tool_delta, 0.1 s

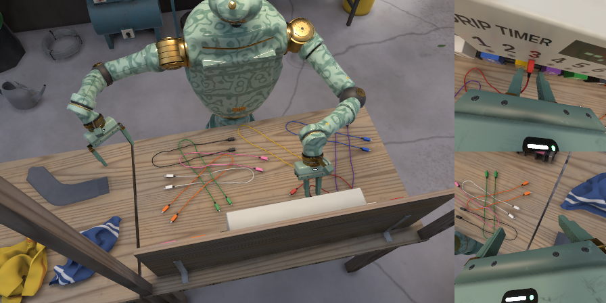R -408 1056 596, 37 86 -36, -69 0 -72, 110. L 283 1086 447, 10 82 -57, -98 -1 -19, 28. Base. Camera 1320, -1 87 49, 100 1 0

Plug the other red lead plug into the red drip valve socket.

R500500500 L474501456490500514500 B500500500
